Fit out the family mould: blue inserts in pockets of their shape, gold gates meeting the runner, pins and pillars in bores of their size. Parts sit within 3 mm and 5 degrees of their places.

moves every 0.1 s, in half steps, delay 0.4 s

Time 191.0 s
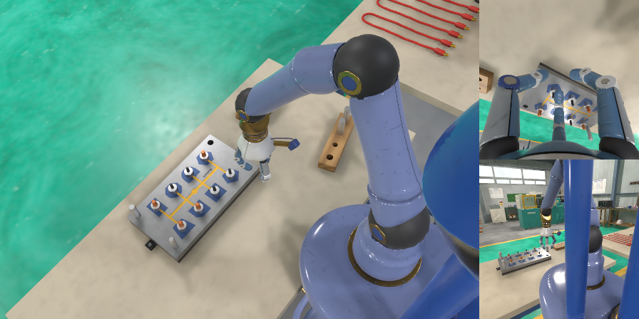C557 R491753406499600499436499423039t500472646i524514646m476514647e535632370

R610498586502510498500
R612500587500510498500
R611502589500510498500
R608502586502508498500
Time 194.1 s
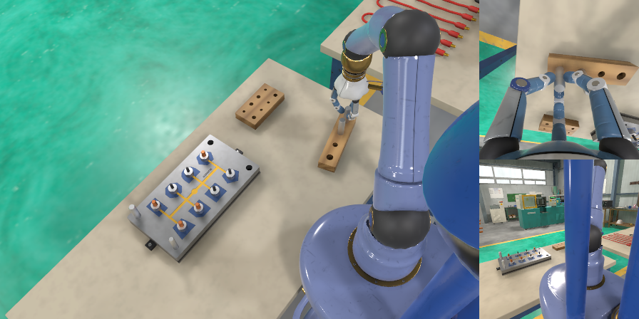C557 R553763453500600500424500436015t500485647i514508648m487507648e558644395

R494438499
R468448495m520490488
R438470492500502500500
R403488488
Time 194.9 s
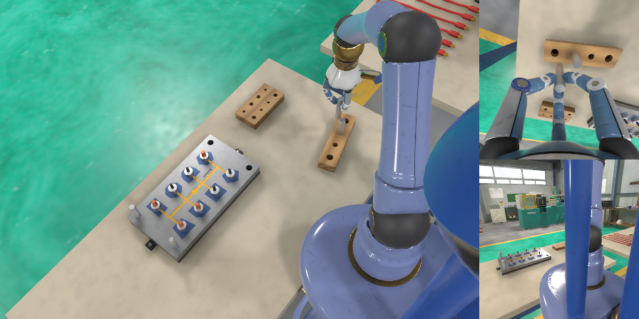C557 R544751452500600500423500436012t500486646i513507646m488506646e556639388

R359498480500504500500
R359498480
R359500482500504502500
R359500482i479489487m520491488
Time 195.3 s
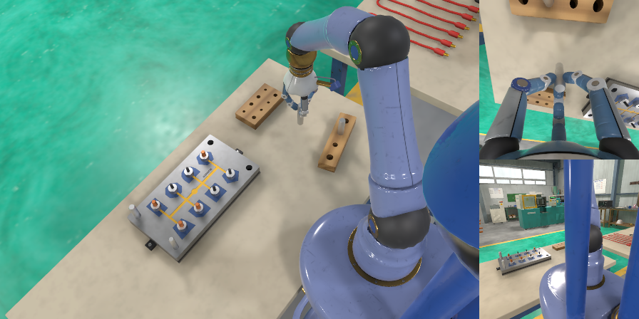C557 R515751449500600500421500438012t500486646i513507646m488506646e544640389

R359500482502504502500
R363504482
R375506484502502500500
R405506489500502500500
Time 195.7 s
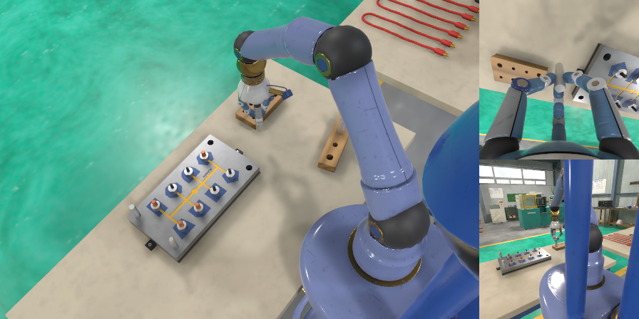C557 R485751445501600499420500440012t500486646i513507646m488506646e530645391

R438506492500502502500
R474504498
hold
R500498500
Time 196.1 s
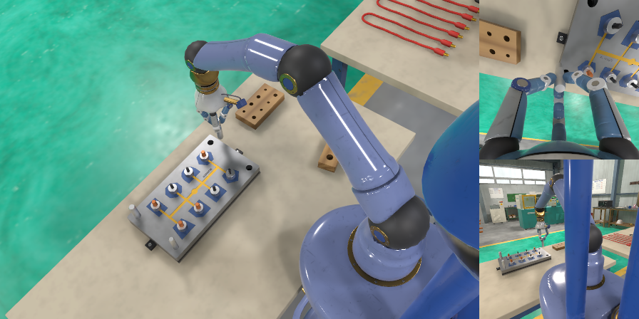C557 R457752442501600500419501442012t500487646i513508646m489506646e514656392

hold
hold
Rt500514492m520492488
hold
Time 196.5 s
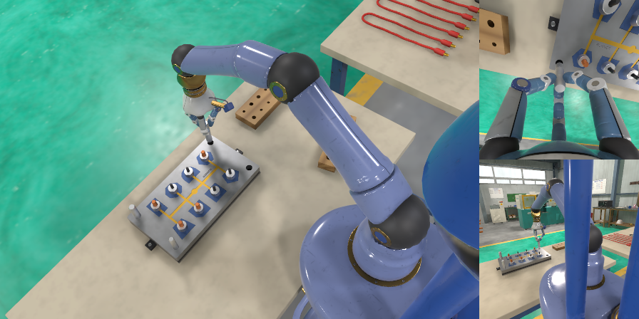C557 R451753441500600500418500443012t500487646i513508646m489506646e509661393

hold
R502502502
R502506502498500498500
R502508500
R500508500
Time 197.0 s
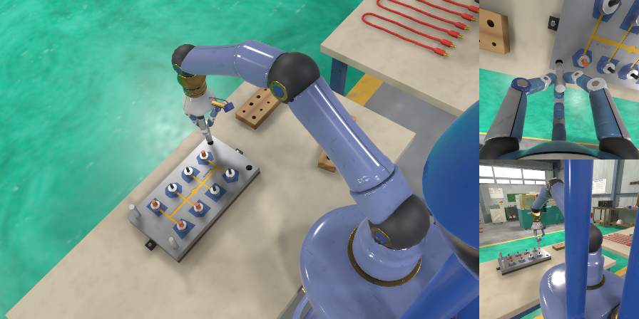C557 R451753441500600500418500443012t500487646i513508646m489506646e509660393

R500508500
R500506500
R500506500
R500508500
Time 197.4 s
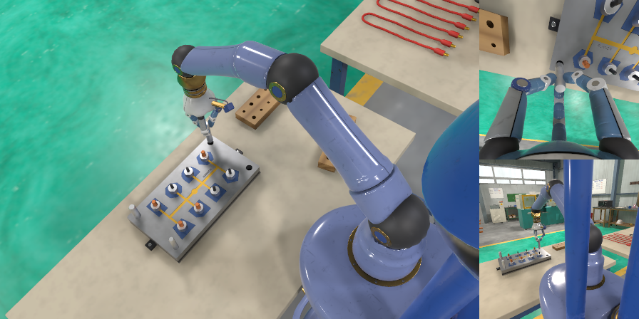C557 R452754441501600499418500443012t500487646i513508646m489506646e509662393

R500516500
R500522498
R500528500
R502528500
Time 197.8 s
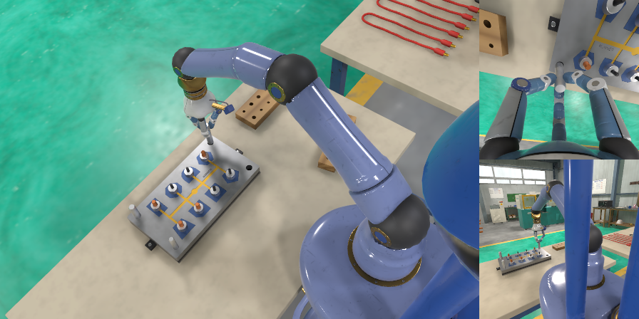C557 R451756442501600499418500443012t500487646i513508646m489506646e509662394

R502518500
R500508500
hold
hold
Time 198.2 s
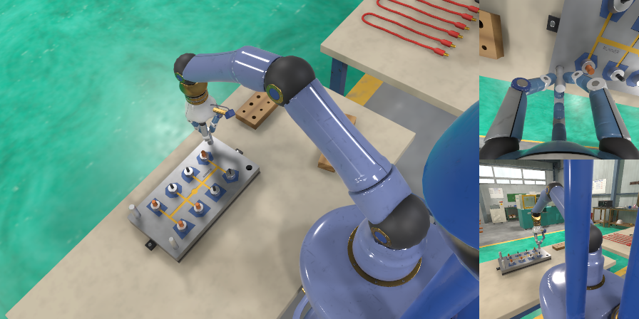C557 R451761441501600499418500443012t500487646i513508646m489506646e508664394

hold
R500502500498500500500t500507496i489494494m511496495
Rt500499500i499500500m501500500
Ri501501500m499500500
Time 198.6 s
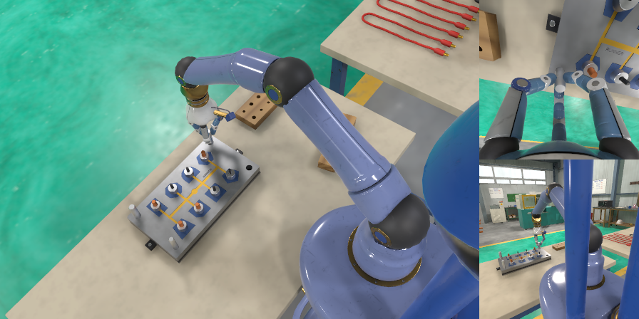C557 R451763441501600499418500443012t500487646i513508646m489506646e507665395

R500500500t500499500i501501500m499501500
R500498500t500499500i501501500m498501500
R500494500t500498500i502501500m498502500
R500484500t500490500i507504500m491505500
R502474500t500488500i509505500m490506500
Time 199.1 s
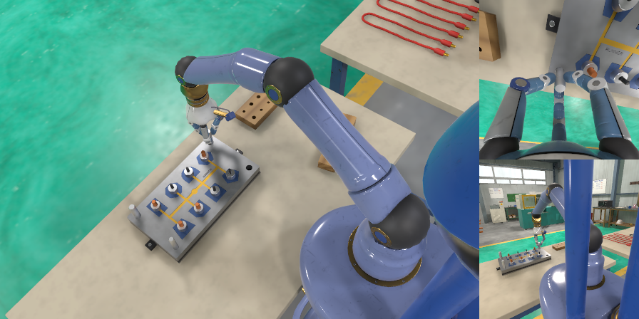C557 R451763441501600498418500443015t500485646i515509647m487507647e507666395

R502456500i507504500m491505500
R508442499
R531452499500504500500
R559472501500506500500
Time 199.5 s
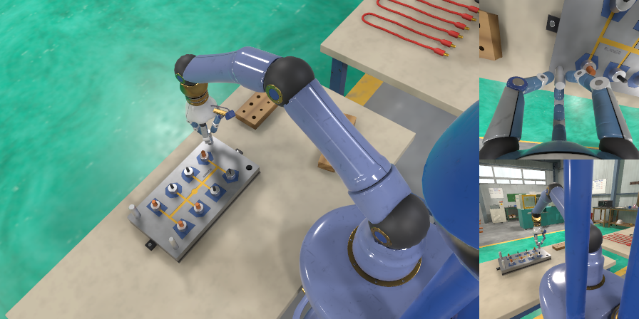C557 R451761442501600498418500443025t500479646i519511647m483510647e507665395

R592488505500510500500e547446483
R617496505500512500500e558440481
R631498503500514498500e568444482
R635498503500514498500e569452485
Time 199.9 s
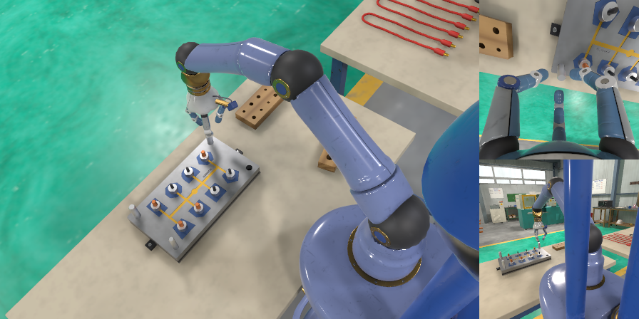C557 R456752441501600498417500444040t500472646i524514647m476514647e511659393

R635500503500514500500e566458482
R635500503500514500500
R637500504500514498500
R633498503498514498500
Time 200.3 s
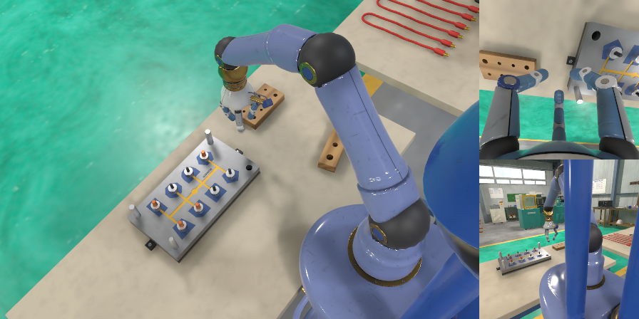C557 R481751442500600499413500452040t500472646i524514647m476514647e523647389

R633500505498514498500
R633502505500514500500
R629508502500514500500
R621512503500512498500
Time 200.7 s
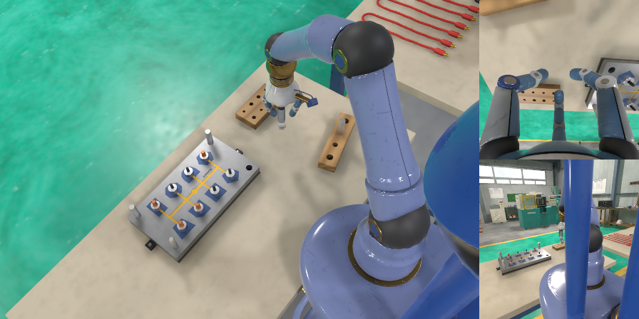C557 R509751442500600500408500461040t500472646i524514647m476514647e537639385

R591516502500510498500
R556514503
R526510500
hold
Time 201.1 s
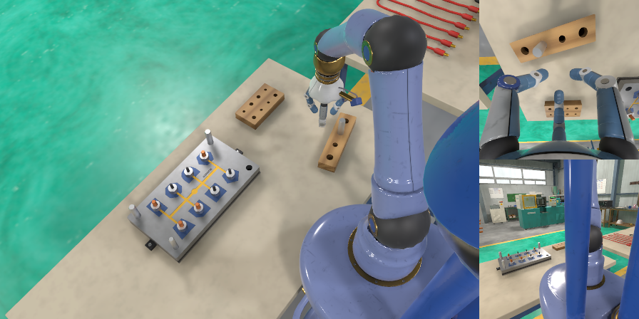C557 R537752443499600500404499470040t500472646i524514647m476514647e548636383

R502502500
hold
hold
hold
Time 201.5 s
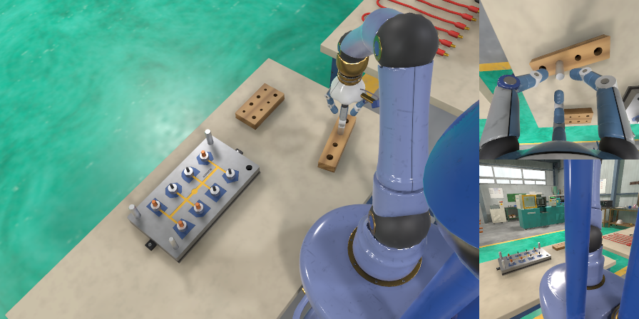C557 R548755443500600500404500473040t500472646i524514647m476514647e553636384

hold
R498510500t500504501i495497500m504498500
R498522498500502500500
R498532498t500505500i495497500m504498500
R500534500t500506500i495497500m505497500
R500528500t500506500i495497500
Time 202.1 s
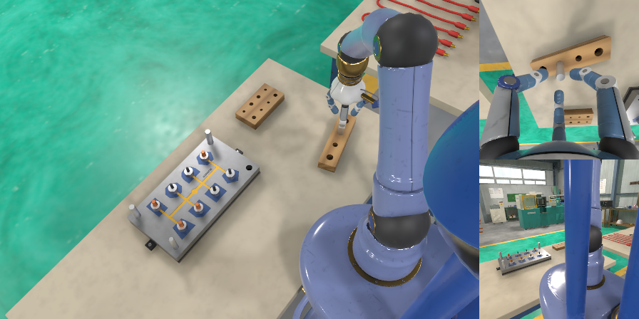C557 R548755443500600500404500473040t500472646i524514647m476514647e553636384

R500518500t500505500i495497500m504497500
Rt500506500i495497500m505497500
Rt500506500i495497500m505497500
Rt500506500i494497500m505497500
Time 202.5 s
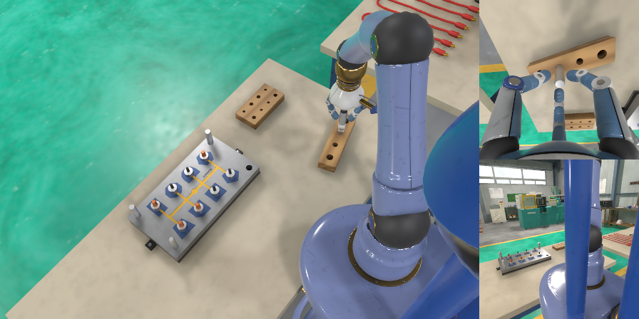C557 R548761443500600500403500474029t500477647i519511647m480512647e552638388

R500500500t500506499i499499499m501500499
Rt500504498i493496496m506497497
R500500500t500510494i485492491m514492492
R500490500t500515491i478487486m521487487
